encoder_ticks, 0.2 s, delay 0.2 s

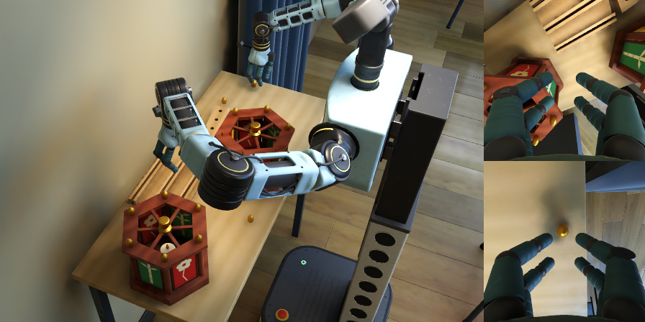R joints 90 70 -110 92 -91 70 -62, 465 -404 44, 0 0 -100, -11 -99 0, 27, tips 19 -22 131, 19 22 131, -19 22 131, -19 -22 131. L joints 131 54 -123 110 -69 84 -71, 444 239 245, 0 0 -100, -48 -88 0, 28, tips 18 22 131, 19 -22 131, -19 -22 131, -19 22 131. Torso joints 695. Base. Camera -65 1085 1285, 25 -64 -73, -92 -39 2
3068,2844,794,3092,1015,2839,1346,27,19,-22,131,19,22,131,-19,22,131,-19,-22,131,3533,2667,646,3296,1268,3003,1235,28,18,22,131,19,-22,131,-19,-22,131,-19,22,131,695,0,0,2048

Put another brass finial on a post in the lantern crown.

3039,2826,786,3073,1010,2804,1348,27,19,-22,132,19,21,131,-19,22,131,-19,-22,131,3533,2667,646,3295,1268,3003,1235,27,18,22,131,19,-22,131,-19,-22,131,-19,22,131,695,0,0,2048
